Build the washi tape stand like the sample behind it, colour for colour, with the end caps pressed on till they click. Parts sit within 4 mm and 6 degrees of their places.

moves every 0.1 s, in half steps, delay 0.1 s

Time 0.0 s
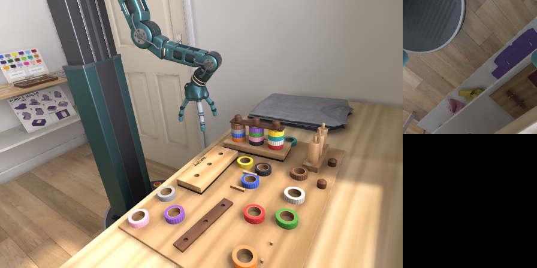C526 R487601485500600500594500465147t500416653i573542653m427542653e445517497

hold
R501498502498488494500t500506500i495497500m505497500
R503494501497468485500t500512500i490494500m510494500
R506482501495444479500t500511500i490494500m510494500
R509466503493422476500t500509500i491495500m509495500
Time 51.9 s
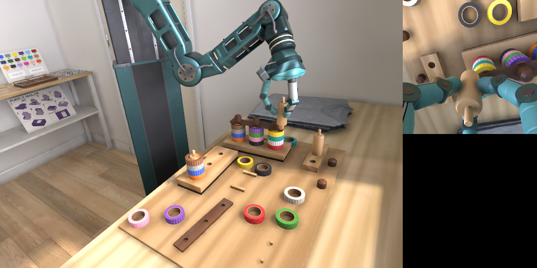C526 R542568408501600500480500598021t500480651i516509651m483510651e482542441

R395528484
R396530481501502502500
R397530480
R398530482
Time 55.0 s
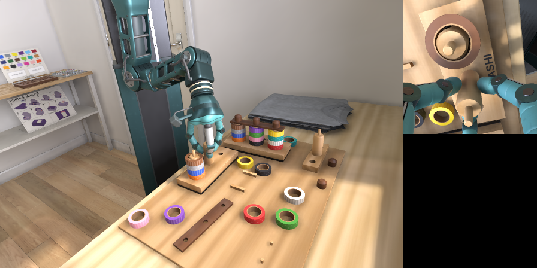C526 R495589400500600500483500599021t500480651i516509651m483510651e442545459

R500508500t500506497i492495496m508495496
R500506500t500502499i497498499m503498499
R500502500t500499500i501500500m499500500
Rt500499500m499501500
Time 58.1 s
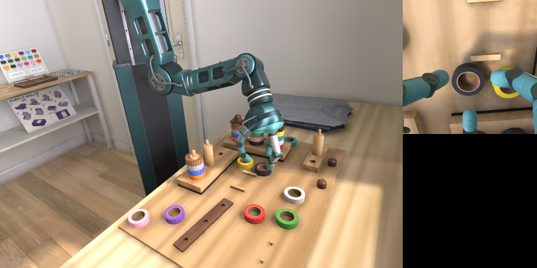C526 R532595394499600501463499593055t500464652i531518652m469518652e467546441

hold
hold
R500518500
R500534500
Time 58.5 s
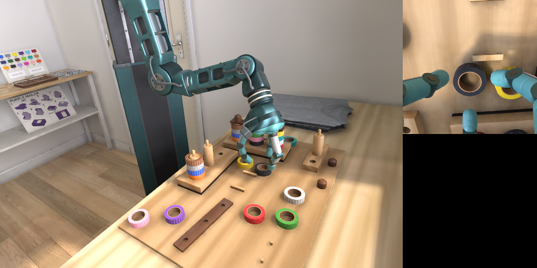C526 R532597394500600500463500593055t500464652i531518652m469518652e467546442

R500532500t500504499i495497499m505497499
R498522501t500501500i499499500m501499500
R498512501t500503499i496498499m504498499
Rt500499501i501501501m499501501
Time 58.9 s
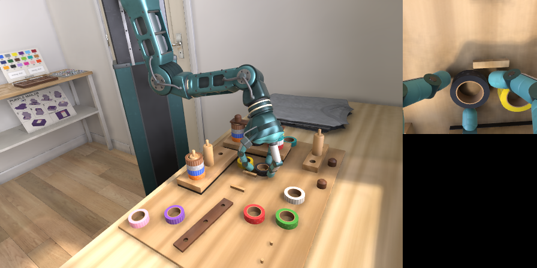C526 R532602395500600500463500593050t500466652i529517652m471517652e467546442

hold
Rt500501501i499499501m501499501
Rt500505500i496497500m505497500
Rt500506500i495497500
Rt500506500i495497500m505497500
Rt500503499i496498499m504498499
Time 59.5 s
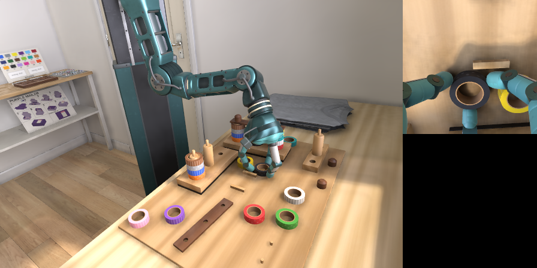C526 R532602394500600500463500593043t500470653i526515653m474515653e467546442

Rt500506497i492495496m508495496
Rt500509496i488493495m512493495
Ri489494495m511494495
hold
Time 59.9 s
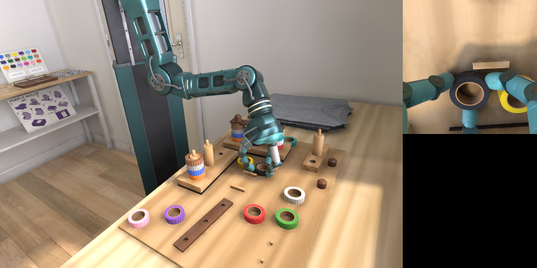C526 R532602395500600500463500593041t500471652i525514652m475514652e467546442

hold
R499476498i490494496
R497452499
R481444503500504500500
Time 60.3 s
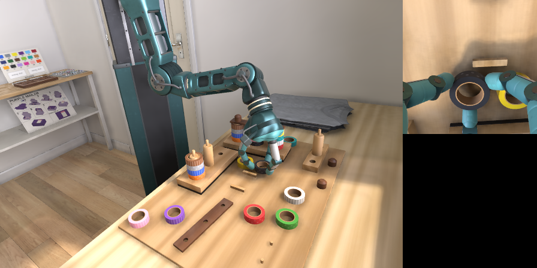C526 R532597394500600500463500593041t500471652i525514652m475514652e467546442

R460444505500508500500
R438444508500512500500
R423444511501516502500
R419444512501518502500
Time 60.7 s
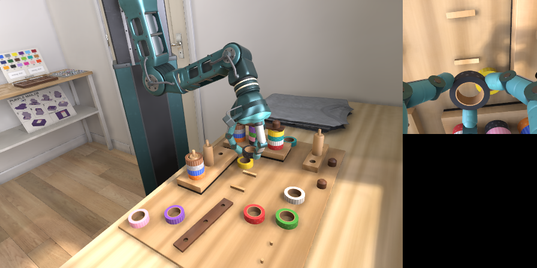C526 R519585396500600500471500596041t500471652i525514652m475514652e459547445

R419446512501518502500
R417452513501516502500
R419462512500516500500
R432484510500514500500
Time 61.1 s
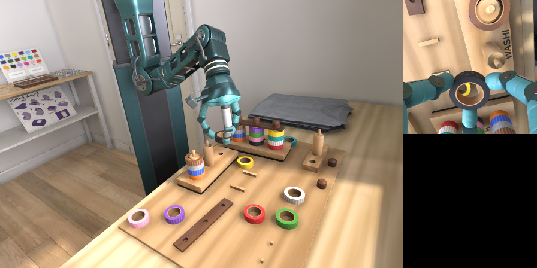C526 R501574399501600500483500599041t500471652i525514652m475514652e450547451

R450504508499510503500
R475508505499506503500
hold
R502500499
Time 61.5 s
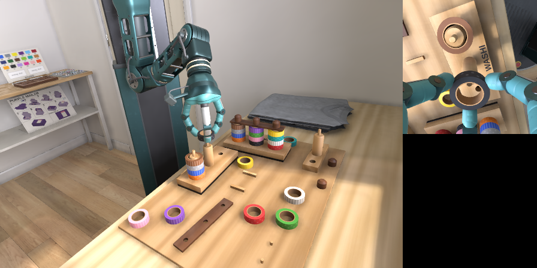C526 R494575400500600500489500599041t500471652i525514652m475514652e446546455

hold
R500502500
R500516500
R502532499
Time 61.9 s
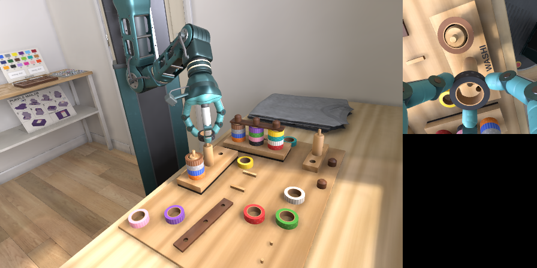C526 R494576400500600500488500599041t500471652i525514652m475514652e445546455

R502550499
R500562500
R498566501
R500562500
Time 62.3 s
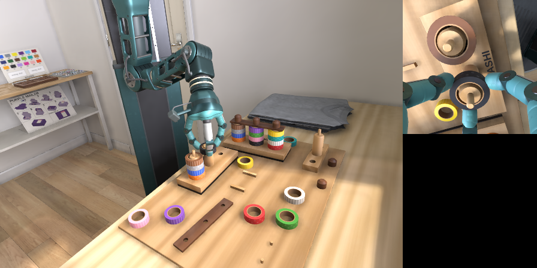C526 R495589400500600500488500599041t500471652i525514652m475514652e442545458

R500548500
R500530500t500506498i492496497m508495497
R500514500t500502499i497498499m503498499
Rt500499500i501500500m499500500
